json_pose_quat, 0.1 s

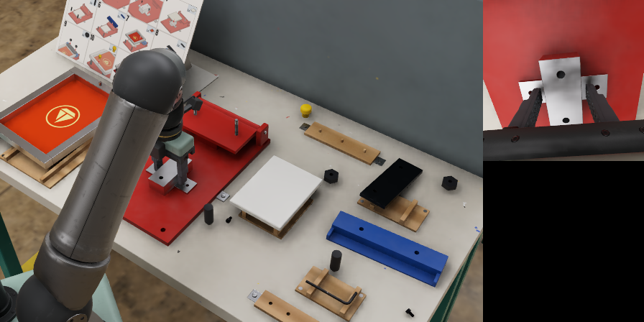R 342 359 34, -1 0 -100, 52 -86 0, 58. Base. Camera 77 -659 1121, 28 65 -71, 92 -39 0
{"arm": {"position": [0.342, 0.359, 0.034], "rotation": [0.001, -0.963, -0.268, 0.006], "gripper": 0.058}, "base": [0.000, 0.000, 0.000]}

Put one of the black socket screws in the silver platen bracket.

{"arm": {"position": [0.343, 0.359, 0.044]}}
